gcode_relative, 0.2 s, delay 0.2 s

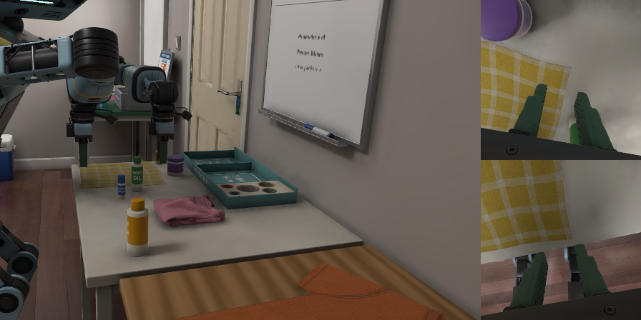R 312 -98 864, -2 4 -100, 10 -99 -4, 32. L 547 -81 867, 0 4 -100, 10 -99 -4, 33. Base. Camera 394 -1449 1248, 28 92 -26, 96 -27 7

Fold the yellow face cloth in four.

T1 G91 G1 X-0.1 Y0.1 Z-19.2
T2 G91 G1 X0.2 Y0.2 Z-19.6 A-0.4 B0.3 C0.0 S33.4
